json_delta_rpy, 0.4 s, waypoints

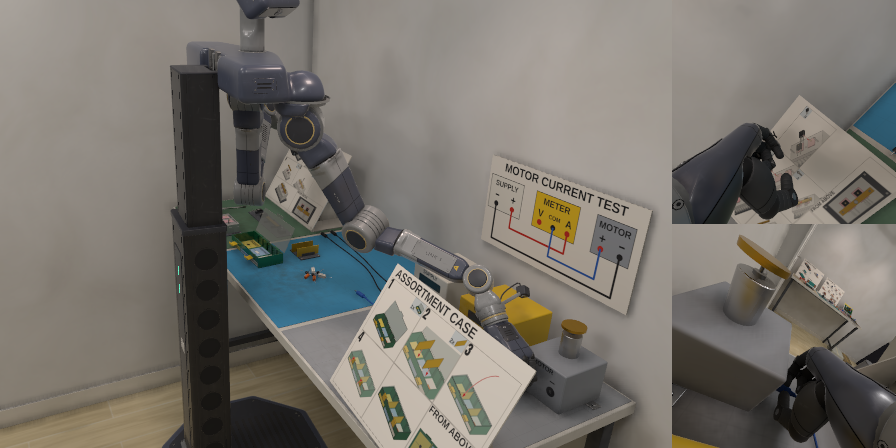R 416 -665 29, 6 -17 -98, -4 -98 17, 0, tips 17 36 105, 19 56 107, 7 45 62, -10 43 56, -22 41 51. L 359 443 262, 26 22 -94, -96 4 -26, 12, tips 17 -28 106, 17 -66 108, 6 -43 74, -10 -41 66, -22 -39 59. Base. Camera -424 -1477 811, 40 84 -36, 91 -41 4

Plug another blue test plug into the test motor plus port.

{"right": {"position": {"x": 11.5, "y": 2.5, "z": 0.5}, "rotation": {"roll": -0.1, "pitch": 0.0, "yaw": 0.2}, "thumb": {"thumb_x": 4.9, "thumb_y": 17.1, "thumb_z": -8.0}, "index": {"index_x": 5.0, "index_y": -19.9, "index_z": -17.0}, "middle": {"middle_x": 0.0, "middle_y": 0.0, "middle_z": -0.1}, "ring": {"ring_x": -0.1, "ring_y": 0.2, "ring_z": -0.1}, "little": {"little_x": 0.3, "little_y": 0.0, "little_z": -0.1}}, "left": {"position": {"x": 0.6, "y": 0.1, "z": -0.2}, "rotation": {"roll": -0.1, "pitch": 0.0, "yaw": 0.0}, "thumb": {"thumb_x": 0.3, "thumb_y": 0.8, "thumb_z": 0.7}, "index": {"index_x": 0.5, "index_y": -0.6, "index_z": 0.1}, "middle": {"middle_x": 0.0, "middle_y": -0.1, "middle_z": 0.2}, "ring": {"ring_x": -0.2, "ring_y": 0.5, "ring_z": 0.4}, "little": {"little_x": 0.5, "little_y": -0.7, "little_z": -0.6}}}
